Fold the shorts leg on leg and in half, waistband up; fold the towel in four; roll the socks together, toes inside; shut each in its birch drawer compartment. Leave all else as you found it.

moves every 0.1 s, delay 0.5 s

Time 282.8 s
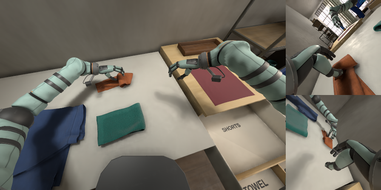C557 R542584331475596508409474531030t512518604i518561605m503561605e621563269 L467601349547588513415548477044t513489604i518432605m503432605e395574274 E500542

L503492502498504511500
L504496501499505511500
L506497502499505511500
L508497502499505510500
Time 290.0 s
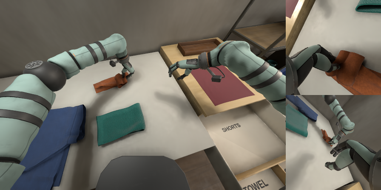C557 R542584331475596508409474531030t512518604i518561605m503561605e621563268 L475608354457590499410457498003t513473605i518457606m504458607e428551299 E500542

L492493497501496488500
L491493497501497489500
L491494497501497489500e484504492
L492495497501497490500
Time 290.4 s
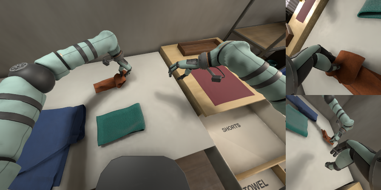C557 R542584331475596508409474531030t512518604i518561605m503561605e621563268 L473604353471596498404471493003t513473605i518457606m504458607e420552296 E500542

L492496497501497490500
L492497496501497491500
L493498497501497492500
L496498498501498495500
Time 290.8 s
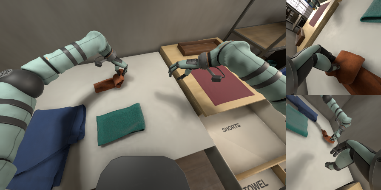C557 R542584331475596508409474531030t512518604i518561605m503561605e621563268 L470602352488599499401488487003t513473605i518457606m504458607e411554292 E500542

hold
hold
hold
hold
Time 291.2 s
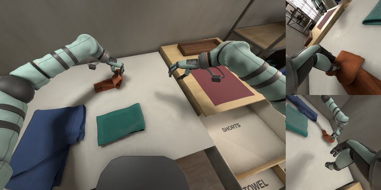C557 R542584331475596508409474531030t512518604i518561605m503561605e621563269 L468601352502600500402502483003t512472605i518457606m504458608e404557288 E500542

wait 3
L499498498501499496500
L497497497501498492500
L495496497502498491500
L494496497502498491500
L494497497502497490500
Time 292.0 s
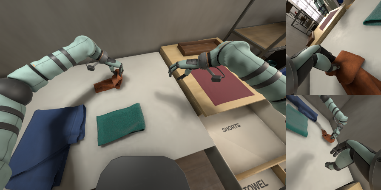C557 R542584331475596508409474531030t512518604i518561605m503561605e621563269 L467601351503600501402503482003t512472605i518457606m504457608e404557288 E500542

L495498497502497490500
L494498497502497490500
L493498497503497490500
L492498497503497489500
